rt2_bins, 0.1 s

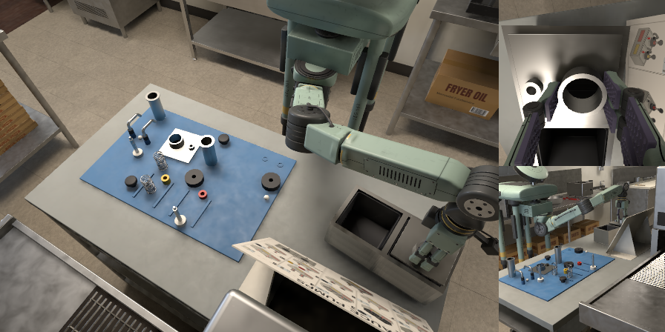R 607 443 1048, 0 0 -100, 99 -14 0, 49. Base. Camera 1031 275 1774, -49 -33 -81, -50 86 -5

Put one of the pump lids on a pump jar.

0 128 127 125 129 128 128 170 128 128 128
